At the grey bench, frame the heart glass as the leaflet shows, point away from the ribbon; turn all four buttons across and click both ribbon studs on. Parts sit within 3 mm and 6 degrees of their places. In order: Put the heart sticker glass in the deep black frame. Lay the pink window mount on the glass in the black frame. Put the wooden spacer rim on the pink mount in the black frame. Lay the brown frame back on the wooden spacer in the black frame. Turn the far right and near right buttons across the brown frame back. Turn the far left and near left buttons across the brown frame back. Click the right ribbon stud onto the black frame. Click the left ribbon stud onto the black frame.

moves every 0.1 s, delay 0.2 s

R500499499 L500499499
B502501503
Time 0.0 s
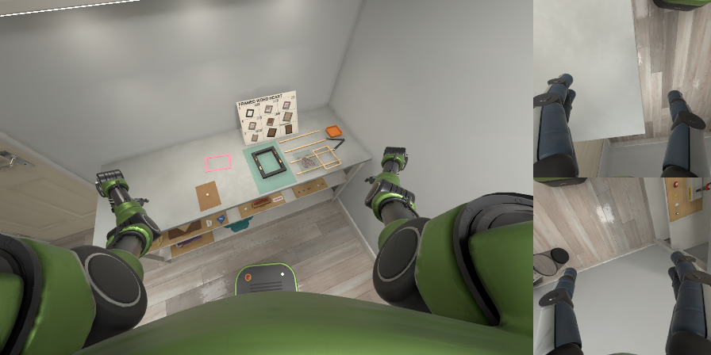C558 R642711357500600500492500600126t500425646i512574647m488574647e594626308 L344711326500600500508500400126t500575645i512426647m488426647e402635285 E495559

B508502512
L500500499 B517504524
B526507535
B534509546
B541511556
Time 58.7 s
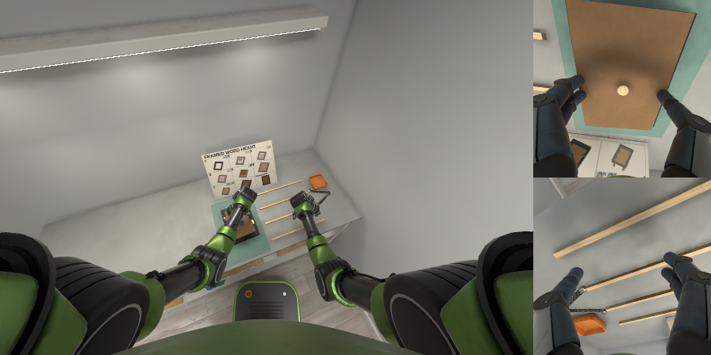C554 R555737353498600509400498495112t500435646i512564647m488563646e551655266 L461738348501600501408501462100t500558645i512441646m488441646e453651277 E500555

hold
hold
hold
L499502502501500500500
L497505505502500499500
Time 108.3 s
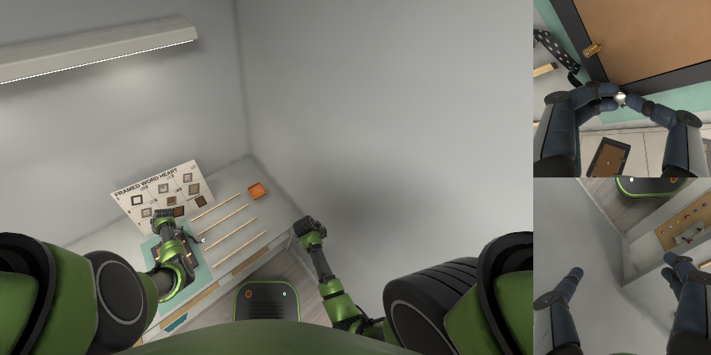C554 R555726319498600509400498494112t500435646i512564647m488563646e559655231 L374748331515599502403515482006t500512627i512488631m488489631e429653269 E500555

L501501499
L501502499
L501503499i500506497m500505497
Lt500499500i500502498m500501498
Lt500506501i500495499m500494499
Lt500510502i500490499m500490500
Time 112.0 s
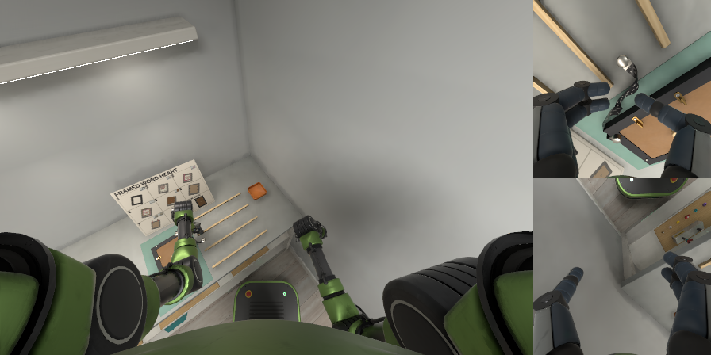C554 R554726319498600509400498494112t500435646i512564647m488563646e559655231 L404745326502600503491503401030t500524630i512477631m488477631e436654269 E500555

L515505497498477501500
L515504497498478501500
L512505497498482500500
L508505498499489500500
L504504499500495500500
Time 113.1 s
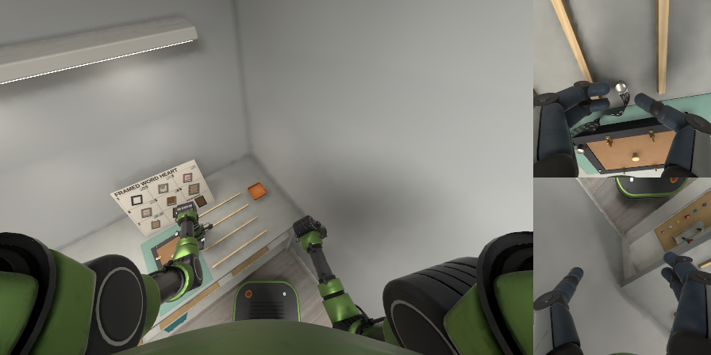C554 R554726319498600509400498494112t500435646i512564647m488563646e559655231 L412748325500600500531500405030t500524630i512477631m488477631e435653270 E500555

L501512499
L501512499
L501512499
L501510499
L501507499
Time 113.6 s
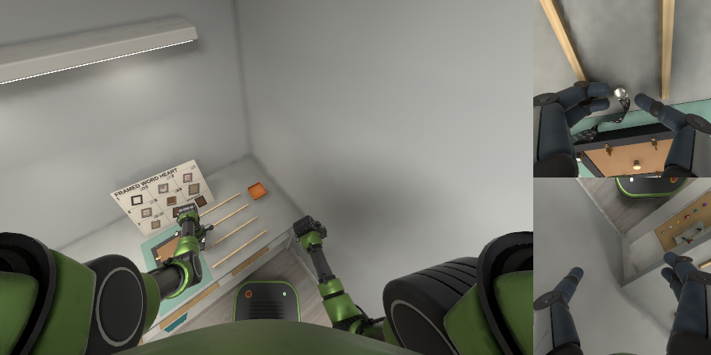C554 R554726319498600509400498494112t500435646i512564647m488563646e559655231 L412753325500600500530500405030t500524630i512477631m488477631e434653273 E500555

hold
Lt500495500i500505500m500502502
hold
Lt500495500i500505500
Lt500495500i500505500m500502502
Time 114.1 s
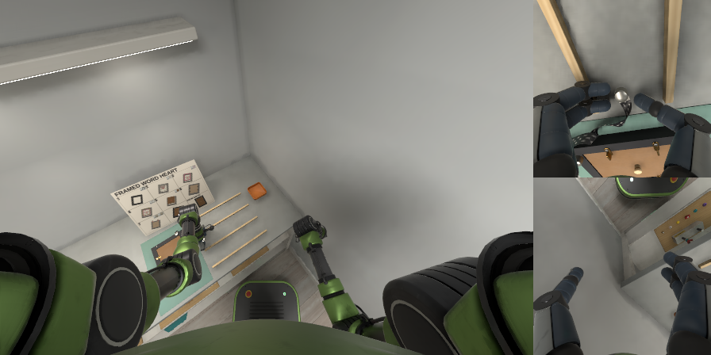C554 R554726320498600509400498494112t500435646i512564647m488563646e559655232 L412754326499600501531502405024t500521630i512479631m488480628e434652274 E500555

Lt500495500i500505500m500502502
Lt500495500i500505500m500502502
Lt500495500i500505500m500502502
Lt500495500i500506500m500503502
Lt500495500
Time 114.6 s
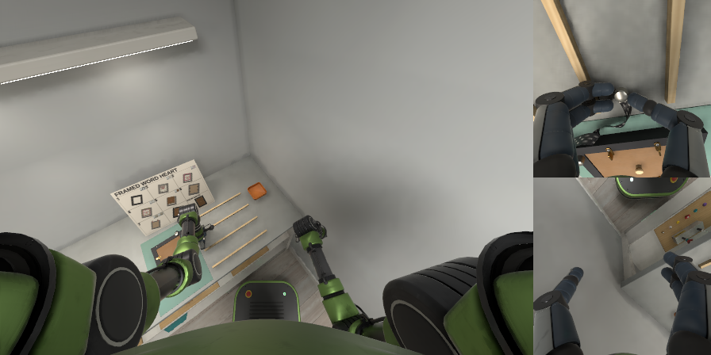C554 R554726320498600509400498494112t500435646i512564647m488563646e559655231 L412754326499600502531502405014t500514630i512482631m488483629e434653273 E500555

Lt500495500i500506499m500503501
Lt500499500i500501500m500500501
Lt500498498i500502498
Lt500495496i500504497m500502499
Lt500493495i500506497m500504499
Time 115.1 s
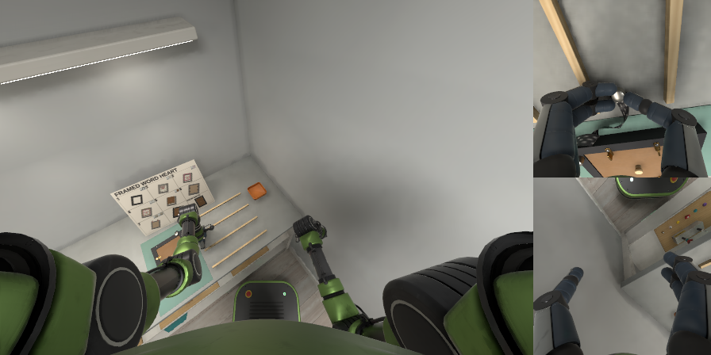C554 R554726320498600509400498494112t500435646i512564647m488563646e559655231 L412754326499600501530502405009t500510630i512485631m488484630e434653273 E500555

Lt500494496
hold
Lt500496498
hold
L500502496
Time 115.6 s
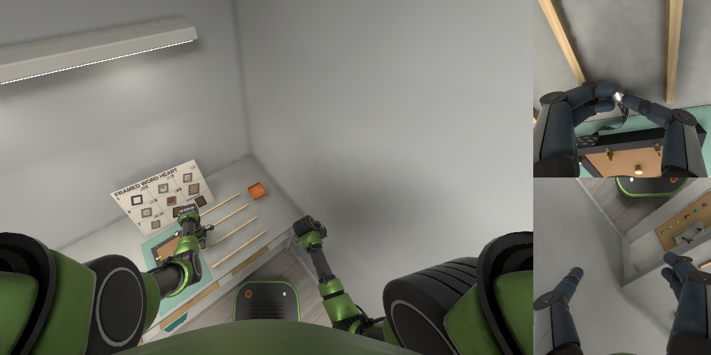C554 R554726320498600509400498494112t500435646i512564647m488563646e559655231 L412754326499600501530502405007t500508628i512485631m488484629e434653273 E500555

L500499496
L500496496
L501493497499500499500t500497499i500507497m500505498
L501493498t500496498i500506497m500504498
L501494499
hold
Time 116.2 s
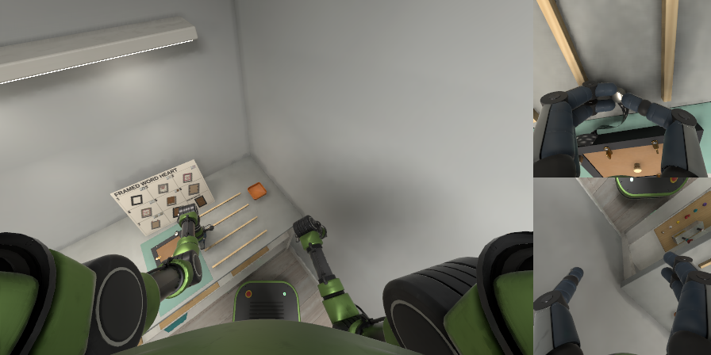C554 R554726319498600509400498494112t500435646i512564647m488563646e559655231 L412752324500600500530500405006t500508628i512485631m488485630e435653272 E500555

hold
hold
hold
L497495499500503500500
L493491500501507500500
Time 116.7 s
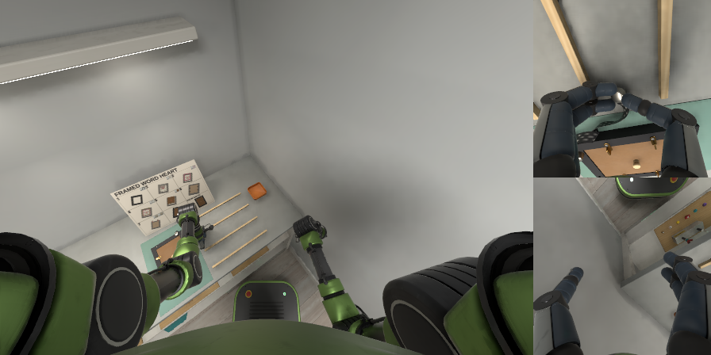C554 R554726319498600509400498494112t500435646i512564647m488563646e559655231 L412752325500600500530500405006t500508627i512485631m488485630e435653272 E500555

L487486504502513499500
L481485509503518499500
L474488517504522499500
L470493522504523499500
L467496525504523500500
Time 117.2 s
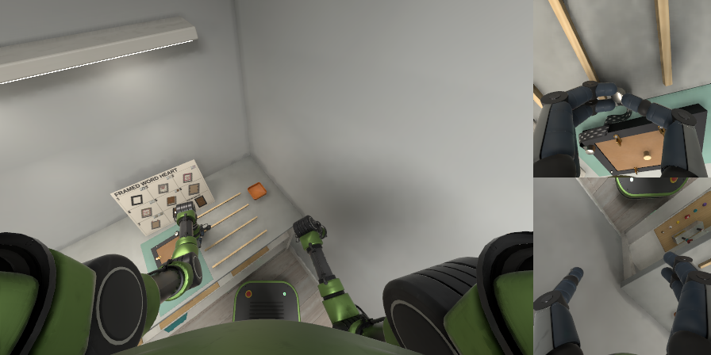C554 R554726319498600509400498494112t500435646i512564647m488563646e559655231 L408747327501600502515502401006t500508627i512485631m488485630e434653272 E500555

L467498526504523500500
L467498526504523500500
L467498525504523499500
L466497520504523500500
L465497514504523500500
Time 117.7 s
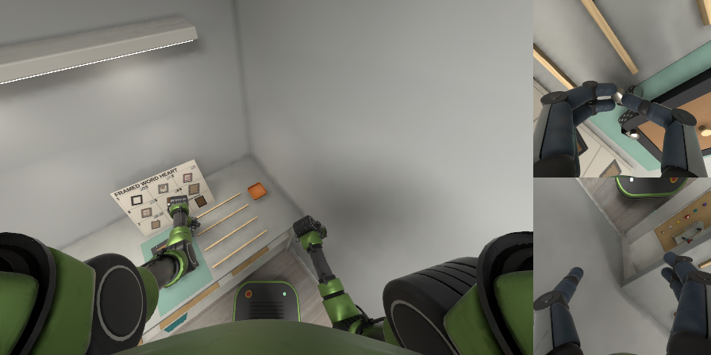C554 R554726319498600509400498494112t500435646i512564647m488563646e559655231 L394746338504600507481508402006t500508627i512485631m488485630e427648283 E500555

L464498506504523500500
L463499499504524500500
L461499494504524500500
L461500491504523500500
L462500488504523500500
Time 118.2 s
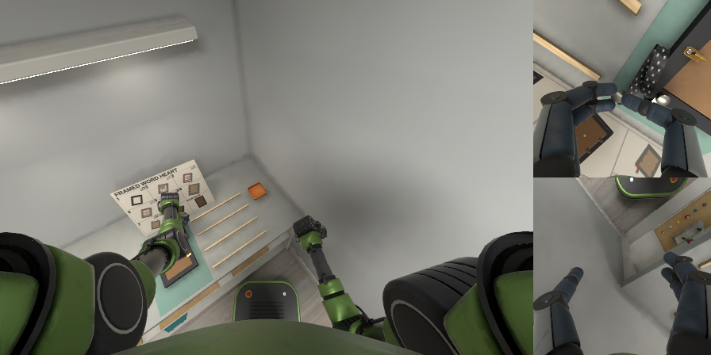C554 R554726319498600509400498494112t500435646i512564647m488563646e559655231 L378746342509599511449514415006t500508627i512485631m488485630e420644287 E500555

L463500485504523500500
L465501481504523500500
L465502478504523500500
L466503476504523500500
L467503475504523499500
